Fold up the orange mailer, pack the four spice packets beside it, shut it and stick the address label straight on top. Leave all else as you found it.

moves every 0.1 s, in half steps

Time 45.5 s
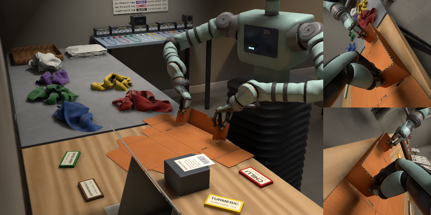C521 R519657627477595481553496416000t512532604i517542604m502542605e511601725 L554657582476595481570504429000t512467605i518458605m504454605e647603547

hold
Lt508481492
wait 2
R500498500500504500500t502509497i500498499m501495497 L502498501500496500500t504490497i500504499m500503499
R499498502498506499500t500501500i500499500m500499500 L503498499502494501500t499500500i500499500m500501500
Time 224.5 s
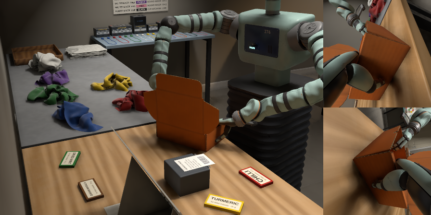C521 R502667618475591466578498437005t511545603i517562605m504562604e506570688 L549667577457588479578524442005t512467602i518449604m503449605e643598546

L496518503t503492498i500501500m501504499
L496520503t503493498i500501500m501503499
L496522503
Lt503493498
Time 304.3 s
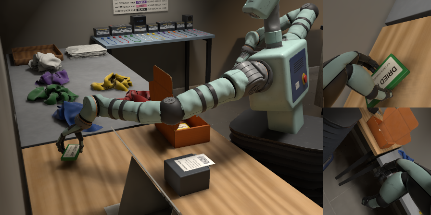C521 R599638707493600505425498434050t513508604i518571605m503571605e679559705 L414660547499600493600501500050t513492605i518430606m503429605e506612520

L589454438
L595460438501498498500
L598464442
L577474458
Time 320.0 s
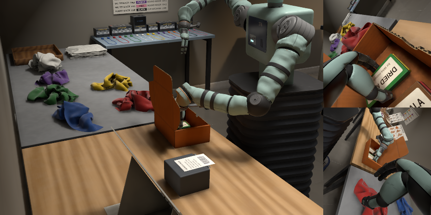C521 R525606711492600498492497400050t513508604i518571605m503571605e585532769 L512667614494600498535500406057t513496604i517426605m503426606e583620554

Lt500504500
hold
hold
hold
hold
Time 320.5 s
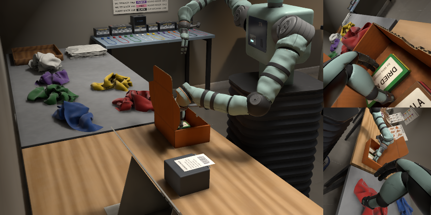C521 R525606711492600498492497400050t513508604i518571605m503571605e585532769 L512667614494600498535500406064t513499604i517422605m503422606e583620554

L501470498
L501438498
L503416499
L504406497
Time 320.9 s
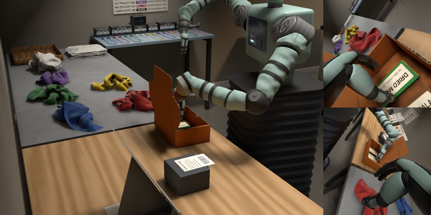C521 R525606711492600498492497400050t513508604i518571605m503571605e585532769 L512653614493600498535500406064t513499604i517422605m503422606e581617551

L504416495499500502500
L506430492
L516440481500498504500e503484475
L525450465499496506500
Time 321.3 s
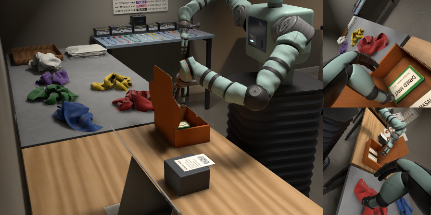C521 R525606711492600498492497400050t513508604i518571605m503571605e585532769 L514640611491600497536500407064t513499604i517422605m503422606e579611545

L538456447499496506500
L549458432497496505500
L558462417497496505500
L566468405500496504500e586474430
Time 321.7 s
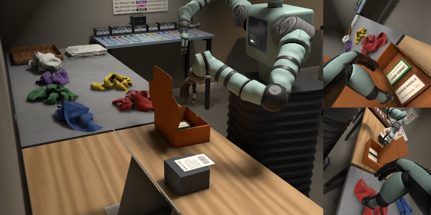C521 R525606711492600498492497400050t513508604i518571605m503571605e585532769 L525630595485599495539501408064t513499604i517422605m503422606e590606531

L576474390498496504500e610468430
L584480376497496505500e632456434
L594484365497496505500e654444444
L592490369498498504500e651444464
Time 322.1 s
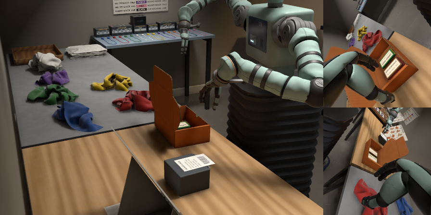C521 R526606710492600498492497400050t513508604i518571605m503571605e585532769 L543626567481598494542503409064t513499604i517422605m503422606e619597517

L558494417497498501500
L521498470
hold
hold
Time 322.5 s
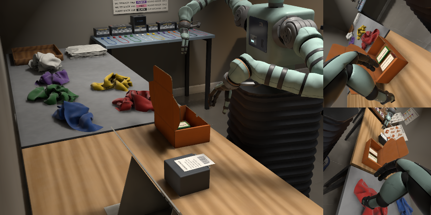C521 R526606711492600498492497400050t513508604i518571605m503571605e585533769 L548625560480598493543502410064t513499604i517422605m503422606e631593515

hold
hold
L504498500
L506498501
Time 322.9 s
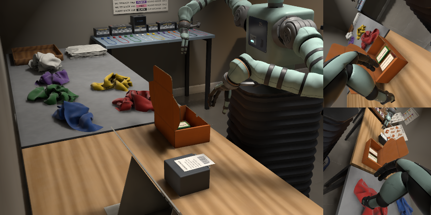C521 R526606710492600498492498400050t513508604i518571605m503571605e585532769 L548626560481598493543502410064t513499604i517422605m503422606e631592515

hold
hold
L500498500
hold
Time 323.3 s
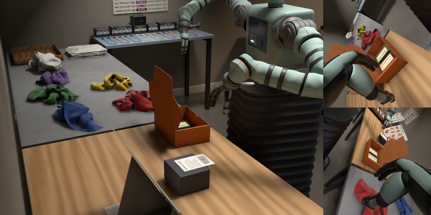C521 R525606711492600498492498400050t513508604i518571605m503571605e585532769 L548626560481598493543502410064t513499604i517422605m503422606e631592515

R501496498
R497494492495500502500
R490490480486500507500
R480486467476500513500
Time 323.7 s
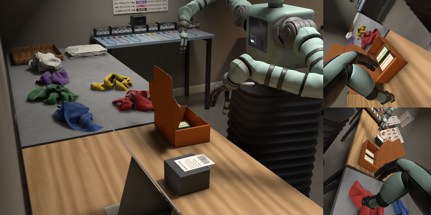C521 R523605707488599491492490401050t513508604i518571605m503571605e584534770 L548626560481598493543502410064t513499604i517422605m503422606e631592515

R470478455469502519500
R459470446463506523500
R447464442458510524500
R437458442454516527500
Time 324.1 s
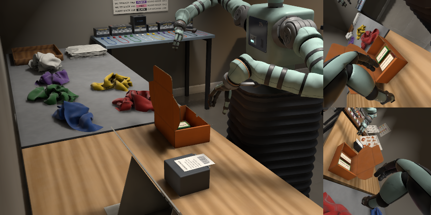C521 R512598694471589465491461408050t513508604i518571605m503571605e581542772 L548626560481598493543502410064t513499604i517422605m503422606e631592515

R428454447454524527500e471566506
R421458457458530524500e468568503
R419468467462536520500e464576497 Le500500500
R422484473471540511500e462584491
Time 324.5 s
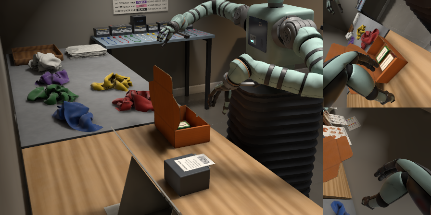C521 R494590685448570451480434427050t513508604i518571605m503571605e573556772 L548626560481598493543502410064t513499604i517422605m503422606e631592515

R430508474481540498500
R443528471491534487500e458588476
R454548472505528480500e456588466
R463568472524518476500e454586457
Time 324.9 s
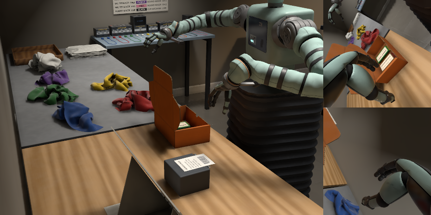C521 R481599680446576463456437435050t513508604i518571605m503571605e564574767 L548626560481598493543502410064t513499604i517422605m503422606e631592515

R479578470543504474500e451580449
R503576464552482473500e454570443
R529566456549460474500e457560440
R550548448543444478500e460548439
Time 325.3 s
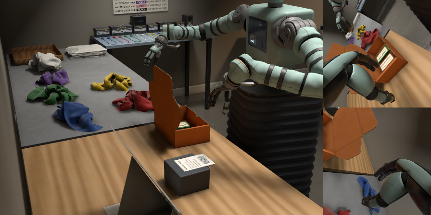C521 R484615672467593485463473411050t513508604i518571605m503571605e554590755 L548626560481598493543502410064t513499604i517422605m503422606e631592515

R563534445534432483500e462542438
R565518446523424489500e467536438
R562506452513424495500e472528443
R556498460507428499500e475522449
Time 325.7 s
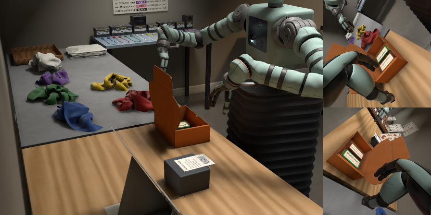C521 R498620660480597485517489402050t513508604i518571605m503571605e547598743 L548626560481598493543502410064t513499604i517422605m503422606e631592515

R548492467502436501500e479516455
R539490474496448503500e485512462
R528492482496460503500e488508473
R518494491496474503500e491504481
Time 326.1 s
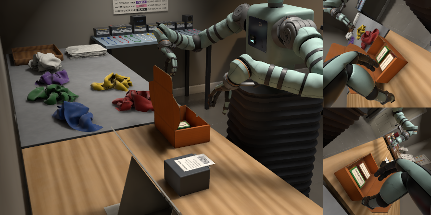C521 R505618655484596478549488414050t513508604i518571605m503571605e544601735 L548626560481598493543502410064t513499604i517422605m503422606e631592515

R509494495e495502491
Re499500497
hold
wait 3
R503498504
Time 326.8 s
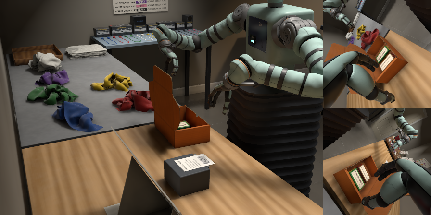C521 R506618654485596476553488416050t513508604i518571605m503571605e543601734 L548626560481598493543502410064t513499604i517422605m503422606e631592515

hold
hold
R503496504t500501500m500499500 L499494502502504501500t500499500
R501496507500498500500t500504500i500498500 L488478503506520505500t500495500i500504500m500504500
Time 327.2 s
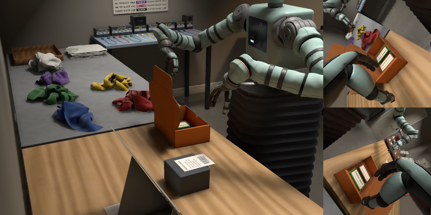C521 R506618654485596476553488416050t513508604i518571605m503571605e543601734 L548626560481598493542502409064t513499604i517422605m503422606e631592515

R499496511t500509500i500495500m500497500 L472462503508534511500
R497498507500496500500t500501500i500499500m500499500 L461462504510540511500t500495500i500504500m500504500
R493498497502492501500t500498500i500501500 L453468507507538508500t500495500i500504500m500505500
R482492476504484502500t500496500 L439474512503534504500t500499500i501500500m500500499
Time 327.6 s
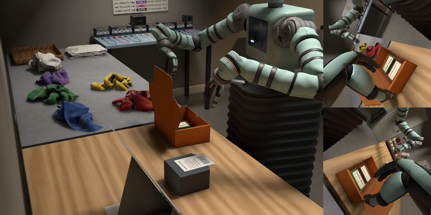C521 R505618655485596476556488418045t513511604i518568605m503569606e542600733 L540618561474596506515511402054t513494604i517427605m503427606e620592515

R469488457505478503500 L428480517496528498500t500490500i500506500m500504499
R455484435507474503500 L418482519492526498500t500498500i500502500
R450482424507474503500 L417482521494526499500t500491500i500506500m500504500
R450482426507474503500 L425486520494526499500t500503500i500500499m500501501
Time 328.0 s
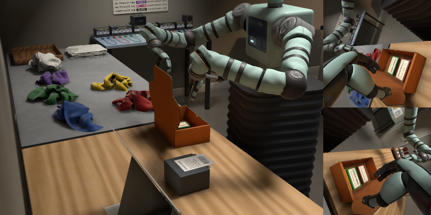C521 R495616642489597478571492430047t513509604i518569605m503569606e531592715 L522615565477597509493508401044t513488605i518431606m503431605e595590519

R457484436506476505500 L439490518492524498500t500503500i500499500
R471490458505482504500 L460494510494518499500i500498500m500499500
R484500482503488504500 L480502506496510500500
R492516494501494503500 L489518504497504501500
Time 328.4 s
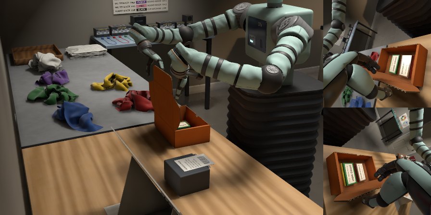C521 R488615632491598480581496441047t513509604i518569605m503569606e526583698 L512615567480598508479504402047t513491605i518430605m503430605e582588525

R494532499 L493534501
R496548500 L496548498
R498552499 L498550499
R501532503 L498532499
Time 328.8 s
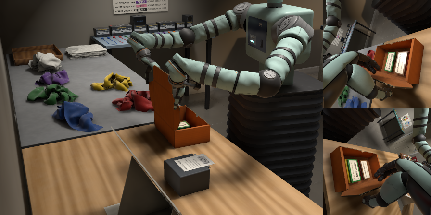C521 R486625631491598480581496441047t513509604i518569605m503569606e528586694 L510625567480598508478504403048t513491605i518430605m503430605e581593528

R503508504 L502508501
hold
hold
hold
